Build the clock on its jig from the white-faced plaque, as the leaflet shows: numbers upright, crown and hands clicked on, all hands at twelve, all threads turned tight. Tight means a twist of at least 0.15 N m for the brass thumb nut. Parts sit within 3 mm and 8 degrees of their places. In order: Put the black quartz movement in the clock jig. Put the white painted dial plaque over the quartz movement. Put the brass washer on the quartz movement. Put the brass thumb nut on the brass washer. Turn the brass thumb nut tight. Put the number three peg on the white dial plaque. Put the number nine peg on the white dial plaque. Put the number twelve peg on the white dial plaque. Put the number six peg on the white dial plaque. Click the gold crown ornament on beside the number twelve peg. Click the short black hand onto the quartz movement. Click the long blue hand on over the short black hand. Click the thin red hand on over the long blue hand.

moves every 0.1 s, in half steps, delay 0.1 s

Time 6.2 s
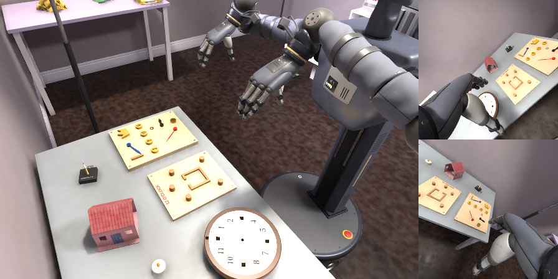C542 R504613485500600500407500463096t515488623i521606624m504606625r487607622l472604602e538606563 L529600397500600500593500537096t515512623i521394624m504394625r487393622l472396602e589568335

hold
R500494500 L500494500
R500480500e500482500 L500480500e500482500
R500464500e500464500 L500464500e500464500
R502454500e498456498 L502454500e500456500
R502452500e496458496 L502452500e500456502
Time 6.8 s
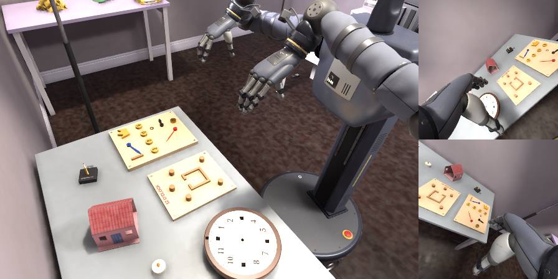C542 R503607485500600500407500463096t515488623i521606624m504606625r487607622l472604602e537602562 L529594397500600500593500537096t515512623i521394624m504394625r487393622l472396602e589564335

R500456500e498460498 L500456500e500458500
R500466500e504460502 L500466500e500462498
R500480500e508468507 L500482500e500474498
R500494500
hold
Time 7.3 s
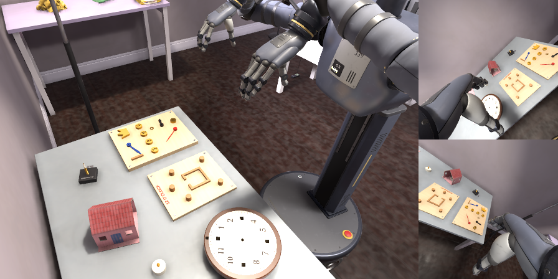C542 R504598485500600500407500463096t515488623i521606624m504606625r487607622l472604602e537591563 L529585397500600500593500537096t515512623i521394624m504394625r487393622l472396602e589553335

hold
hold
hold
B502500496
B506500485
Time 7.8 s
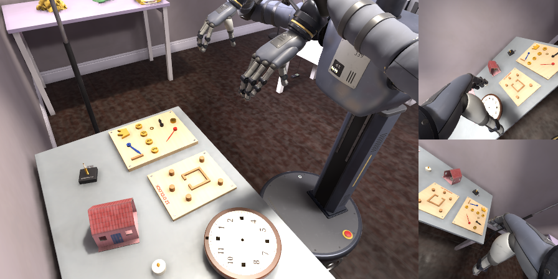C542 R504599485500600500407500463096t515488623i521606624m504606625r487607622l472604602e538591563 L529585397500600500593500537096t515512623i521394624m504394625r487393622l472396602e589553335

B511500470
B516499457
R498502504 L496500504 B521499446
B525499437
L498500502 B527498431
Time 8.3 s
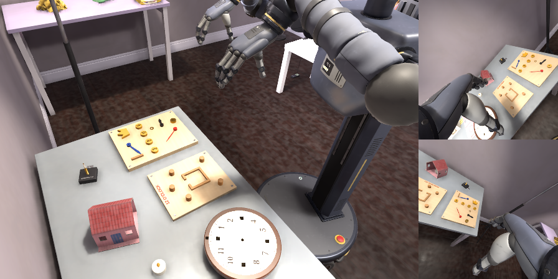C542 R502598501500600500403500477096t515488623i521606624m504606625r487607622l472604602e545591572 L513585410500600500597500523096t515512623i521394624m504394625r487393622l472396602e567553339

R500500502 B528498428
B527498430
B526498434
B523499440
B520499450
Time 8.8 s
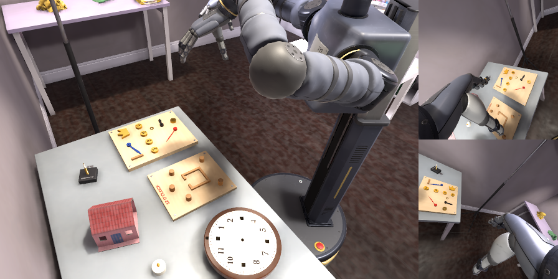C542 R503599528500600500400500502096t515488623i521606624m504606625r487607622l472604602e565591586 L492585437500600500600500498096t515512623i521394624m504394625r487393622l472396602e524553357

B516499461
R500498496 B510499473
B504500488
R502498496 L504498494 B501500502
B501500515
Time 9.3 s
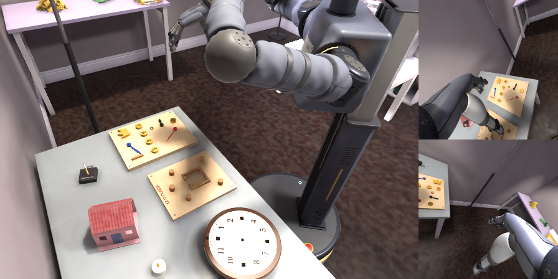C542 R506599541500600500401500515096t515488623i521606624m504606625r487607622l472604602e575591591 L484585453500600500599500485096t515512623i521394624m504394625r487393622l472396602e505553369

B502500527
R496500498 B503500538
R496500498 B504500548
R498500496 L500500496 B504500557
B505500565
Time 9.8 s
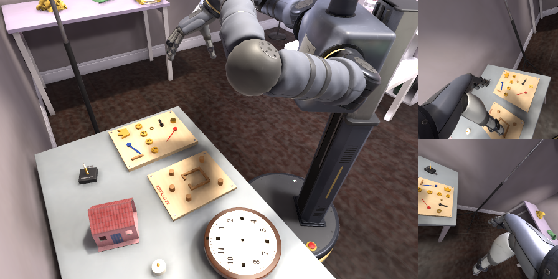C542 R493599528500600500400500501096t515488623i521606624m504606625r487607622l472604602e558591588 L483585437500600500600500499096t515512623i521394624m504394625r487393622l472396602e514553359

B505500570
B506500574
B506500576
B506500577
B506500576
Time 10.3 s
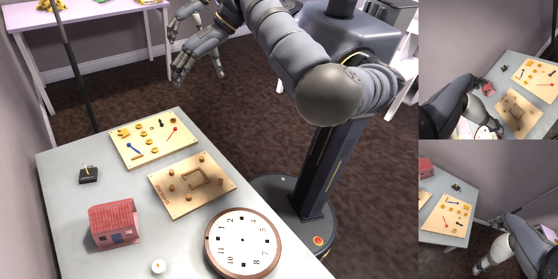C542 R474599495500600500403500474096t515488623i521606624m504606625r487607622l472604602e520591571 L490585405500600500597500526096t515512623i521394624m504394625r487393622l472396602e539553339

B505500573
B505500568
B505500560
B504500552
B503500542
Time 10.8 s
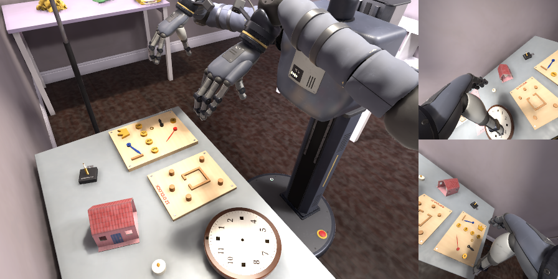C542 R465599461500600500413500450096t515488623i521606624m504606625r487607622l472604602e489591545 L503585378500600500587500550096t515512623i521394624m504394625r487393622l472396602e569553326

B503500532
L500500502 B502500520
R500500504 L498500502 B501500508
L498500504
hold
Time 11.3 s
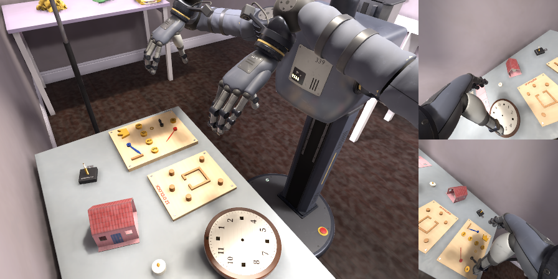C542 R464599449500600500418500443096t515488623i521606624m504606625r487607622l472604602e479591533 L509585369500600500582500557096t515512623i521394624m504394625r487393622l472396602e581553324

hold
hold
hold
R494504496t500507501i500493501m500492500r500493500l500495503 L504504494500504500500
R485510489500502500500t500505501i500495501m500499500r500494500l500496502 L509512485500508500500
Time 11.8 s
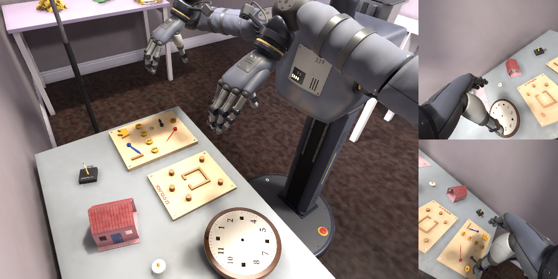C542 R464599450500600500418500443096t515488623i521606624m504606625r487607622l472604602e479591533 L508585370500600500582500557096t515512623i521394624m504394625r487393622l472396602e581553324

R466524473500506500500t500524504i500487503m500492500r500493500l500495503 L519528461500518500500
R445538458500510500500t500505500i500495500m500495500r500495500l500497502 L529544440500530500500
R434546447500512500500r500496500l500498501 L536556425500538500500
R428550442500512502500m500497500 L538560419500540500500
R424552444500512502500t500516501i500493501m500493500 L540560419500540500500
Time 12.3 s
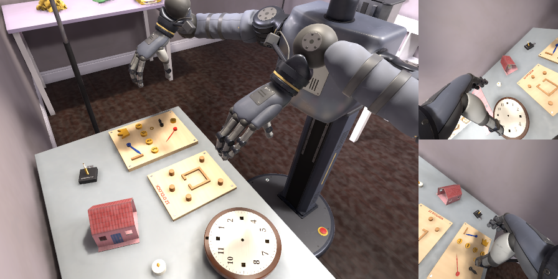C542 R451608440501600500414501449081t515500625i521594626m504597625r488596622l472596607e475596525 L515596356500600500594500534096t515512623i521394624m504394625r487393622l472396602e597565315

R422552444500512502500t500499500i500501500m500499500 L540564423500542500500
R424552444500514502500m500501500 L536586425500540500500e602548500
R424552442500514502500 L533604430500536500500
R422552442500512502500 L526594450500526500500
R422552444498512502500 L514568471500514500500
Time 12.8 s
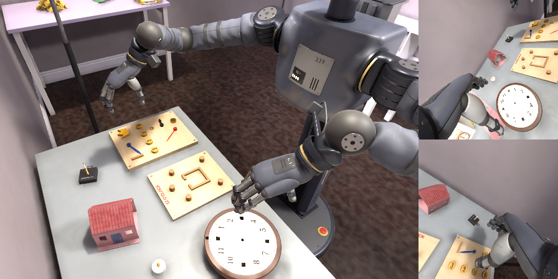C542 R430622424501600501408501460081t515499625i521595626m504595625r488596622l472596606e470604508 L526619336500600500600500499096t515512623i521394624m504394625r487393622l472396602e624580313

R422552446498514502500 L505536488500506500500
R422552446500514502500e494506427
R424552444500512502500e494500421
R424556442498512502500
R428580444498512502500
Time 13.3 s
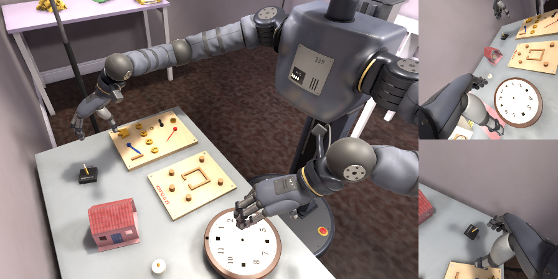C542 R409637409501600501404501471082t515498624i521595626m504595625r488596622l472596606e468607488 L527626333500600500600500495096t515512623i521394624m504394625r487393622l472396602e629583314

R437600453500512502500
R458586471
R477556484498504504500
R490526495
hold
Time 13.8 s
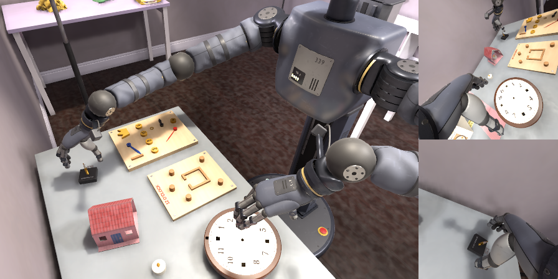C542 R397657399500600500403500478082t515498624i521595626m504595625r488596622l472596606e471610469 L527626333500600500600500495096t515512623i521394624m504394625r487393622l472396602e628583314

R498500502500500500500
hold
hold
hold
R502498500
R496512502
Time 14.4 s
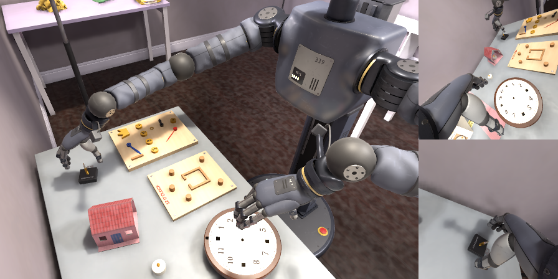C542 R396658400500600500403500478082t515498624i521595626m504595625r488596622l472596606e472611468 L527625333500600500600500495096t515512623i521394624m504394625r487393622l472396602e628583314

R488540505
R486564505
R490580501
R496570502t500505500i500496500m500495500r500495500l500496502
R500544500
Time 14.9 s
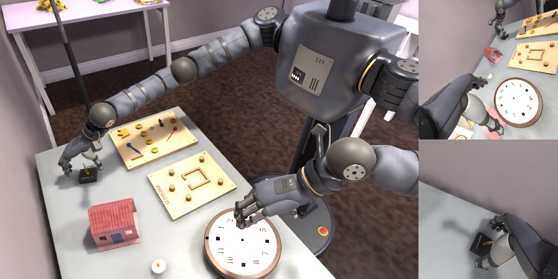C542 R394668400500600500403500478082t515498624i521595626m504595625r488596622l472596606e474613464 L527625333500600500600500495096t515512623i521394624m504394625r487393622l472396602e628583314

R500520500i500496500m500495500r500495500l500496502
Rt500504500i500496500m500495500r500495500l500497501
Rt500504500i500496500m500495500r500495500l500496501
Rt500504500i500496500m500495500r500495500l500495500
Rt500504500i500496500m500495500r500495500l500498500
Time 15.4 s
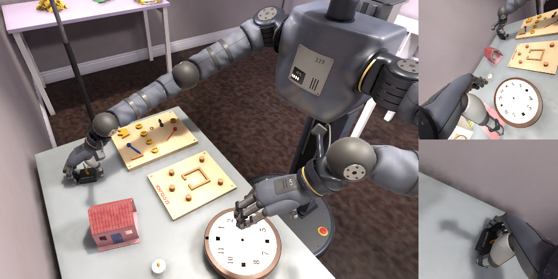C542 R394676400500600500403500478068t515505625i521589626m504587625r488588622l473588610e475615461 L527625333500600500600500495096t515512623i521394624m504394625r487393622l472396602e628583314

Rt500504500i500496500m500495500r500495500l500501499
Rt500504500i500496500m500495500r500495500l499503498
Rt500504500i500495500m500495500r500495500l499503498
R500496500t500504500i500495500m500495500r500495500l499503498
R500492500t500499500i500495500m500500499r500495500l499508498
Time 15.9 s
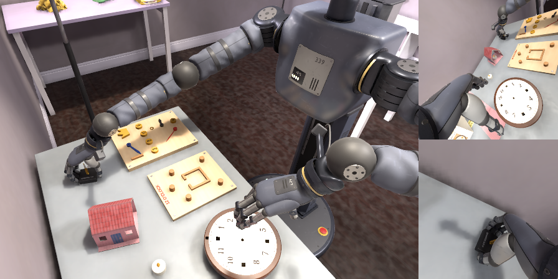C542 R394676400500600500402500478055t515511625i521582626m504580625r488580622l473582611e475615461 L527625333500600500600500495096t515512623i521394624m504394625r487393622l472396602e628583314

R502474500500498500500i500495500m500501500r500499500
R504446500i500495500r500501500
R518432499500488500500t500505500i500499500m500499500r500499500e480488549
R546436498500472500500t500514499i500496499m500496499
R576454500500456500500t501521498i500492499m500494499r500497500
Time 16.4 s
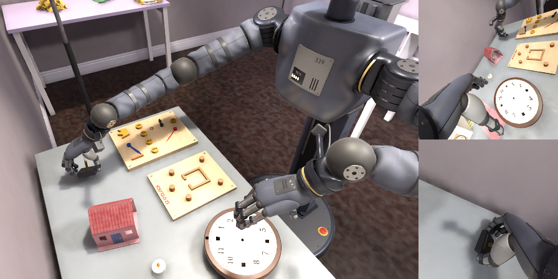C542 R396666400500600500404500474055t515509625i521577626m504580625r488578622l472590609e473613467 L527626333500600500600500495096t515512623i521394624m504394625r487393622l472396602e628583314

R602474498500442500500t501520497i500488498r500497499l500499500
R617486495500432498500t502519497i499484497m500495499r500497499
R621490493500430498500t502519497i499483497m500494499
R621490495500430498500r500498500l500498500
R621490495500428498500e502496546
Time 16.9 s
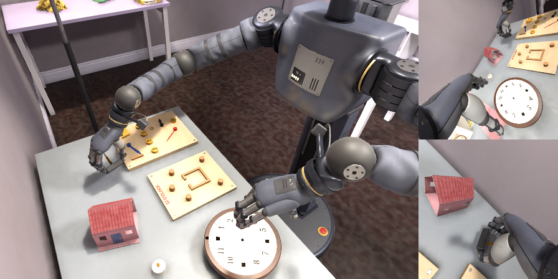C542 R423658399499600500431499428049t515514624i521579625m504576625r488574621l472589609e472618490 L527625333500600500600500495096t515512623i521394624m504394625r487393622l472396602e628583314

R621490493500428498500
R619490493500430498500
R619492495500430498500r500499500l500499500
R621490493500430498500
R621492493500430498500
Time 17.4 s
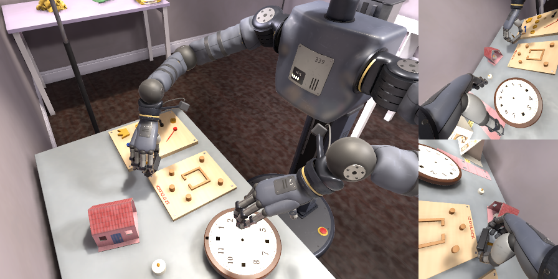C542 R455656398499600500490500400049t515514624i521579625m504576625r488572621l472587609e473618499 L527625333500600500600500495096t515512623i521394624m504394625r487393622l472396602e628583314

R619496493500430498500r500499500l500499500
R607516494500438498500
R583546494500452498500
R552556496500468498500
R522542500500486498500t503520497r500499500l500499500
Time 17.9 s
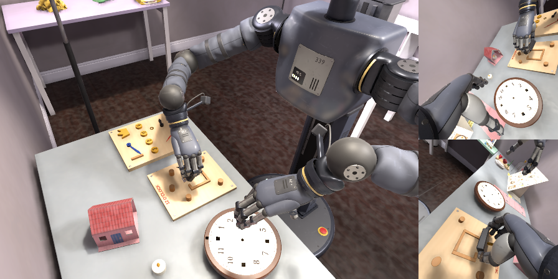C542 R484659396499600500547501412049t515514624i521579625m504576625r488571621l472585609e474621494 L527625333500600500600500495096t515512623i521394624m504394625r487393622l472396602e628583314

R508524501
R502512502
hold
Ri499485498r500499500l500499500
R500504500
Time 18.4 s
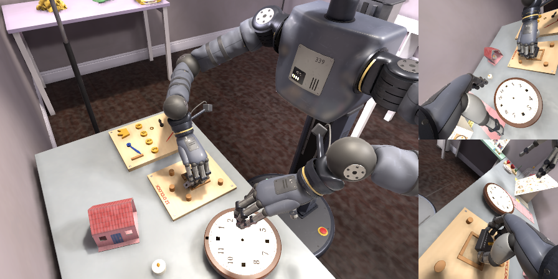C542 R487665396499600500553500415049t516513625i521578625m504576624r488570621l472584609e476624494 L527625333500600500600500495096t515512623i521394624m504394625r487393622l472396602e628583314

hold
hold
hold
R502502502498500504500
R504502504493498510500
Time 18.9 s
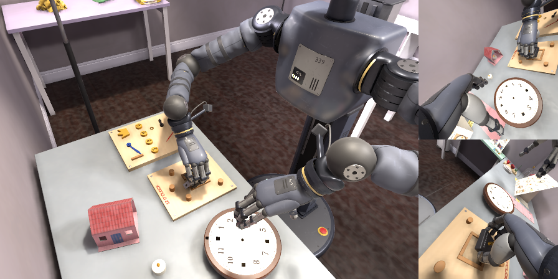C542 R487665396499600500552500415049t516513625i521579626m504576624r488569621l472583609e476624494 L527625333500600500600500495096t515512623i521394624m504394625r487393622l472396602e628583314

R508504507488498519500
R509504509482498527500
R509504517480496531500
R508504521480496531500
R506506523482496527500
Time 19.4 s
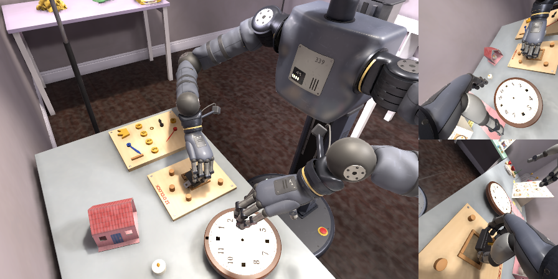C542 R488666398480597486555500416049t516513625i521579626m504576625r488569621l472583609e478625502 L527625333500600500600500495096t515512623i521394624m504394625r487393622l472396602e628583314

R504506520486498519500
R501502514493500512500
R499500508498500504500
hold
Rt501520497l500499500
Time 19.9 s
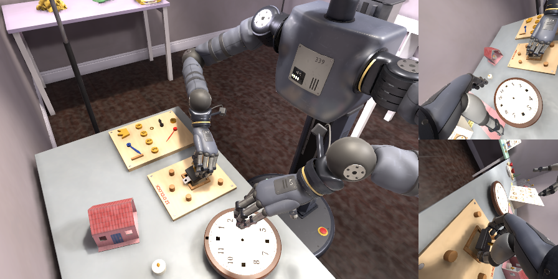C542 R489667402465591476556499417049t516513625i521579626m504576625r488569621l472583609e480626511 L527625333500600500600500495096t515512623i521394624m504394625r487393622l472396602e628583314

hold
hold
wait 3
R502504502498500504500
R502508502495500510500
R504512502493500513500
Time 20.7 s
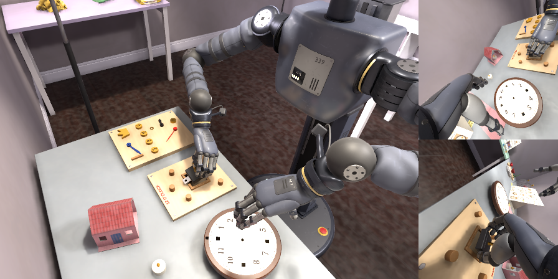C542 R489667402464590475556500417049t516513625i521579626m504576625r488569621l472582609e481626511 L527625333500600500600500495096t515512623i521394624m504394625r487393622l472396602e628583314

R506514502491500515500
R504512500493500512500
R500506498495500508500
R498504496
R500504496496500504500
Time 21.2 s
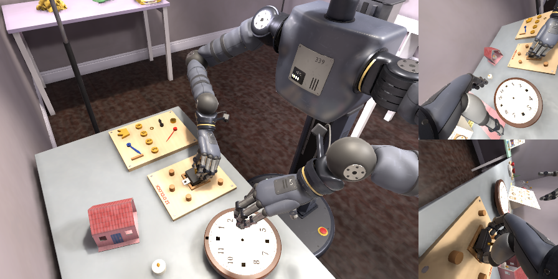C542 R489670402455584470556501417049t516513625i521579626m504576625r488569621l472582609e484629513 L527625333500600500600500495096t515512623i521394624m504394625r487393622l472396602e628583314

R502506500490500503500
R502510506484500503500t500515498i500488498m501496499l500499500
R502512506486500503500t500505500i500496500m500499500
R502514506490500503500t500499500i500501500m500501500r500501500l500501500
R502512504494500502500t500498500i500502500m500503500r500503500l500503500
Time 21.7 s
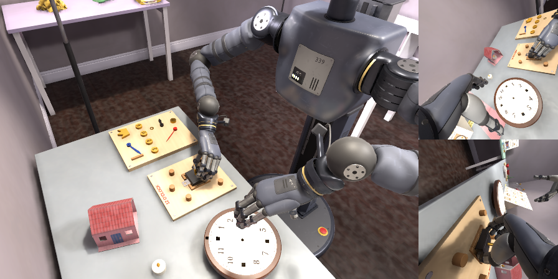C542 R489671402452579461556493417050t515512625i521579626m504575625r488569621l472581609e487630518 L527625333500600500600500495096t515512623i521394624m504394625r487393622l472396602e628583314

Rt501497500i500503500m500504500r500504500l500504500
Rt501496500i500504500m501505500r500505500l500505500
Rt500491500i500510500m501514501r500516501l501506500
Rt500491499i500507499m501515500r500516501l501503500
Rt501492500r500512500
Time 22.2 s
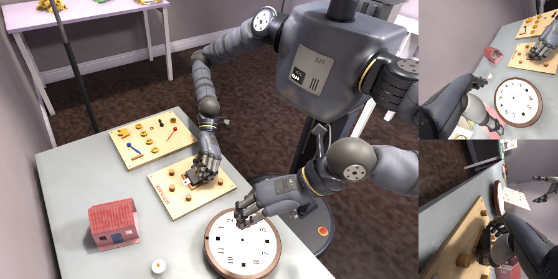C542 R489672402452578459556492418062t515508625i521586626m504583625r488578621l472589609e488631519 L527625333500600500600500495096t515512623i521394624m504394625r487393622l472396602e628583314

Rt500498500m500501500l500502500
Rt500502500m500497500
Rt500501500i500503500m500499500r500504500l499504498
R498500500502500498500m500501500
R498498498504500494500
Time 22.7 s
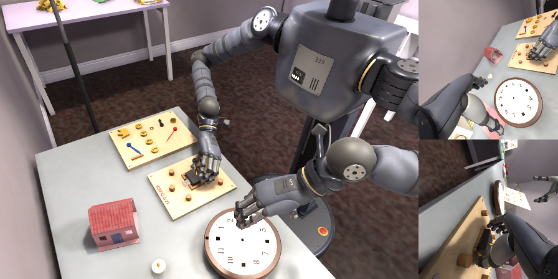C542 R489673402452578460556492417073t515502624i521590625m504591625r488590621l473590609e488631519 L527625333500600500600500495096t515512623i521394624m504394625r487393622l472396602e628583314

R494498496511500487500
R492498495518500479500
R490496493522500474500
R491496491524502470500
R491496491524502470500
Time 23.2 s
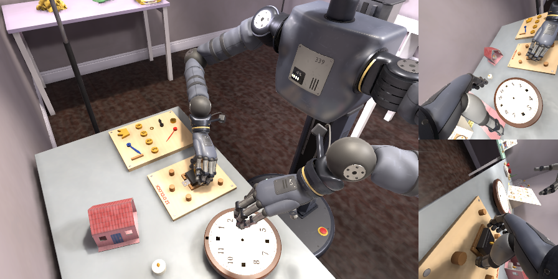C542 R488672401467590472555495416076t515501624i521592625m504592625r488593622l473590609e482627514 L527625333500600500600500495096t515512623i521394624m504394625r487393622l472396602e628583314

R491496491524500470500
R491496491524500470500
R491496491522502472500
R490498493520502477500
R494500494515500483500t500505500i500494500m500496500r500496500l500496500
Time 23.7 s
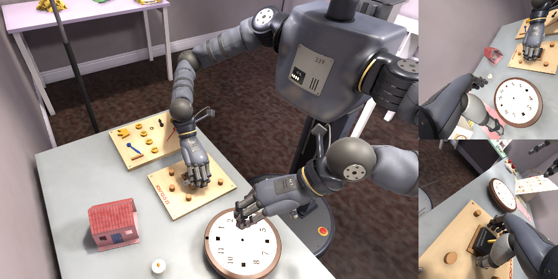C542 R486672400493600494553499415076t515501624i521592625m504592625r488593622l473590609e477624502 L527625333500600500600500495096t515512623i521394624m504394625r487393622l472396602e628583314

R498502496509500489500i500493500m500495500r500495500l500495500
R498502500t500505500i500493500m500495500r500495500
Rt500505500i500494500m500495500r500495500
R500502502t500505500i500494500m500495500r500495500l499497500
R500502500t500505500i500494500m500495500r500495500l500494500
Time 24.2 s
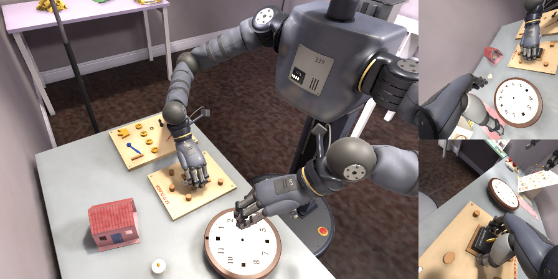C542 R486672400500600500553500415061t515508624i521583625m504585625r488586622l473585609e476624497 L527625333500600500600500495096t515512623i521394624m504394625r487393622l472396602e628583314

Rt500505500i500495500m500495500r500495500l500494500
Ri500495500m500495500r500495500l500495500
Rt500499500i500501500m500495500r500495500l500495500
Rt500501500i500500501m500499500r500495500l500499500
Rt500506500i500498500
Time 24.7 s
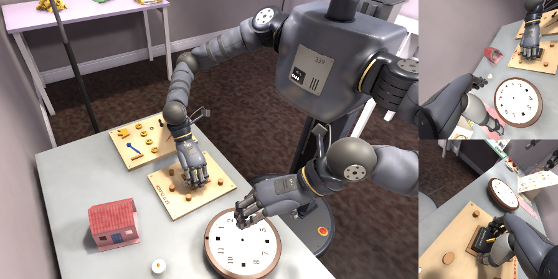C542 R486672399500600500553500415056t515510624i521579625m504582625r488579622l473577609e476624497 L527625333500600500600500495096t515512623i521394624m504394625r487393622l472396602e628583314

Rt500511499i500495499m500498499r500499500
Rt500513499i500494499m500497499r500498500
hold
R498502498t500513499i500493500m500496500r500498500l500499500
hold
R496502496
R494502494
R494502494
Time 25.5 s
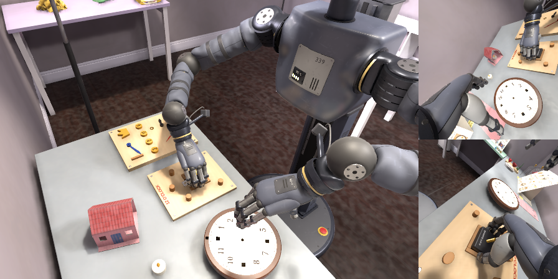C542 R486672399500600500553500415055t516510624i521579626m504581625r488578622l473576609e476624497 L527625333500600500600500495096t515512623i521394624m504394625r487393622l472396602e628583314

R494502494
Rl500501500
Rt498509500i499498500m500499500r500502500l500503501
Rt498501500i499505500m500505500r500508500l500509501
Rt498495500i500510500m499508500r500510500l500513499
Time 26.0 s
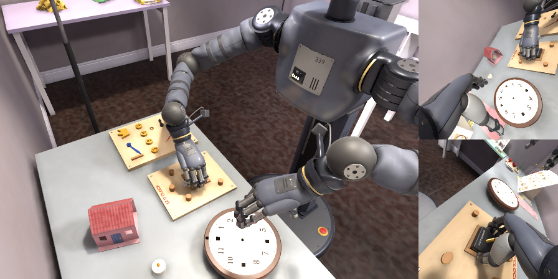C542 R485672399500600500553500415055t517510625i521578626m505581625r488579622l472579610e476624496 L527625333500600500600500495096t515512623i521394624m504394625r487393622l472396602e628583314

Rt498494500i500511500m499508500r500510500
Rt498494500i500509500
Rt499495500i500503500l500502500
Rt499496499
Ri500499500
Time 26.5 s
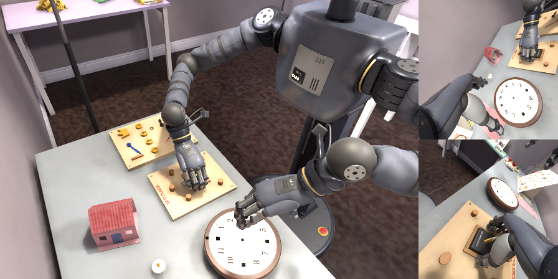C542 R485673398500600500553500415072t515503625i521590626m504590625r488590622l472591608e476624496 L527625333500600500600500495096t515512623i521394624m504394625r487393622l472396602e629583314

hold
Rt500502500
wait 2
R500492500 L498506496502500500500
R500480500t500497501i500504500m500504500r500504500l500504498 L497516488508498501500t500496501i500504501m500504500r500504500l500503502
R500456500t500489500i500511500m500512500r500512500l500510496e488478501 L494538469520494502500i500502501m500501500r500505500
